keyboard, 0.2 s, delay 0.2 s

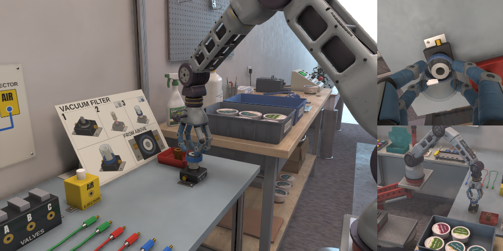R 16 339 915, 0 100 0, -70 0 71, 40, tips 19 -29 146, 18 27 146, -18 26 146, -18 -29 146. Camera 451, 0 27 96, 100 1 0

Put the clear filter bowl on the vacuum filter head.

> f8 x15
